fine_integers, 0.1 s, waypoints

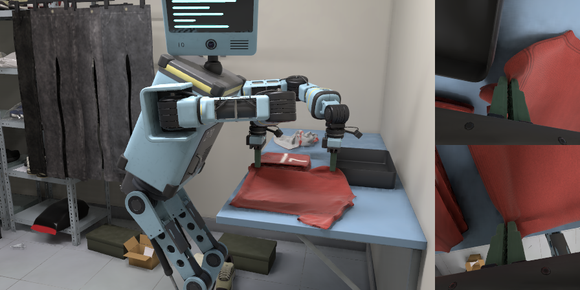R 271 77 896, 1 0 -100, 2 -100 0, 3. L 556 106 898, 0 0 -100, -1 -100 0, 4. Base. Camera 567 -1427 1361, -29 93 -25, 96 29 0
27090,7689,89582,31397,317,126,306,55621,10574,89825,-31373,189,-16,360,0,0,0

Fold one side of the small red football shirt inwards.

27090,7992,89796,31450,300,210,216,55542,10641,90013,-31366,-50,-15,294,-47,-1,-1
